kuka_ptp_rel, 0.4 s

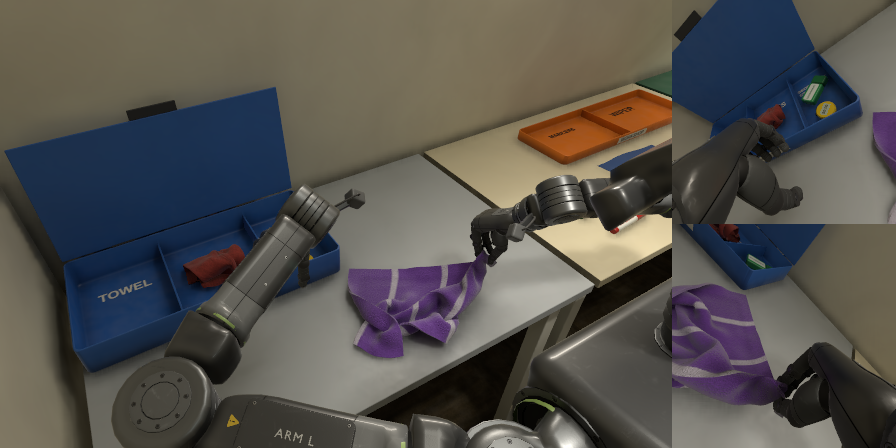R joints 84 56 -76 130 52 -77 61, 454 -163 98, 0 0 -100, 97 24 0, 3, tips 11 33 124, 22 49 125, 4 53 127, -13 47 122, -28 49 109. L joints 103 53 -84 110 64 -83 66, 543 232 173, -3 -1 -100, -99 -15 3, 50, tips 15 -14 124, 21 -79 125, 4 -80 125, -12 -80 122, -28 -82 110. Torso joints 188. Base. Camera -29 429 777, 69 -35 -64, -47 -88 -3

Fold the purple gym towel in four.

R: PTP_REL {A1 -1.12, A2 11.49, A3 1.73, A4 -1.04, A5 3.32, A6 5.52, A7 -5.02}
R: GRIP(0.0)
L: PTP_REL {A1 -2.35, A2 -5.83, A3 -1.13, A4 -0.23, A5 -2.68, A6 5.61, A7 -4.24}
L: GRIP(50.7)
SET_torso({t1 0.9})
